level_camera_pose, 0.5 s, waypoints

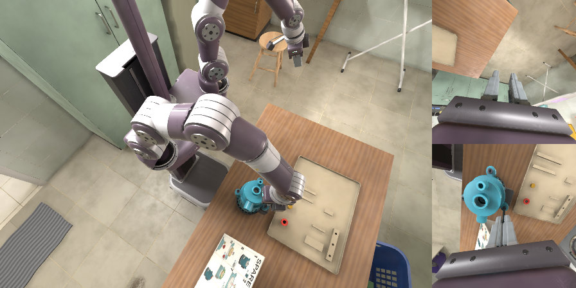R 175 720 128, 0 100 0, 100 0 -6, 5. L 326 583 676, 43 90 9, 14 -16 98, 24. Base. Camera 1004, -3 89 45, 100 3 0
R544680282500600500600500494005 L582646419543590509514484598024 B500500500

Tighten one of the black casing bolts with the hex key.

R543680282500600500544500590000
